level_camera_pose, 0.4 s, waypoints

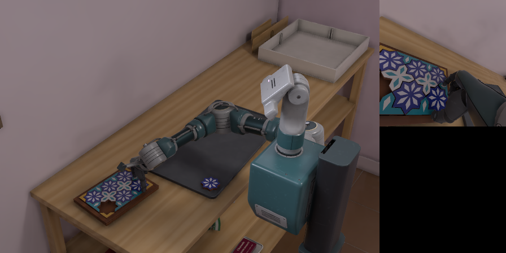R -185 1211 1377, -2 100 3, -44 -4 90, 46, tips 15 5 125, 15 88 125, 6 43 74, -10 40 66, -21 39 59. Base. Camera 2091, 0 58 82, 100 0 0
R454803594498600503456496590046t500500500i500500500m500500500r500500500l500500500 B500500500

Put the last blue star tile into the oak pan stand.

R459798594498600501446498584047
